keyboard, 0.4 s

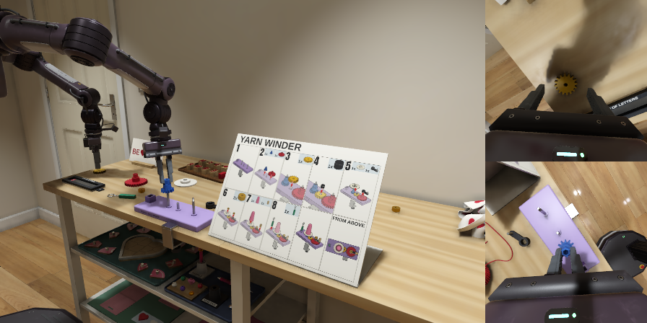R -245 367 1068, 10 97 -21, -91 0 -43, 15. L -637 438 1505, 0 100 0, 35 0 -94, 84. Base. Camera 482, 0 28 96, 100 2 0

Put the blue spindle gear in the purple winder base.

R> f10 w1 x7
